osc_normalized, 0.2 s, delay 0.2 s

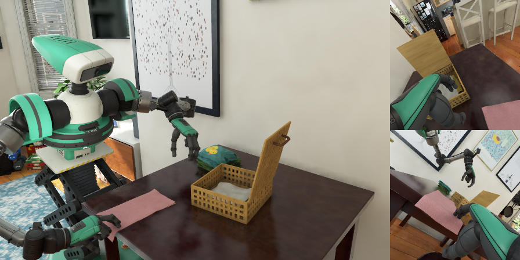R 495 -189 725, 10 61 -79, 10 78 62, 80, tips 15 -1 125, 23 94 126, 6 94 126, -10 40 66, -21 39 59. L 544 128 913, 5 -23 -97, -99 -10 -3, 60, tips 15 -9 124, 24 -84 125, 6 -84 125, -10 -40 66, -21 -39 60. Camera 1264 -603 1352, -63 71 -32, 75 66 -3

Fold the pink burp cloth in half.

[0.002, 0.000, 0.022, 0.068, -0.016, -0.007, -0.62, 0.000, 0.000, 0.000, 0.007, 0.007, -0.001, 0.000, 0.008, 0.000, 0.000, 0.000, 0.000, 0.000, 0.000, 0.000, 0.000, 0.000, 0.000, 0.000, 0.000, 0.000, -0.24, 0.000, 0.000, 0.000, 0.000, 0.000, 0.000, 0.000, 0.000, 0.000, 0.000, 0.000, 0.000, 0.000, 0.000, 0.000]
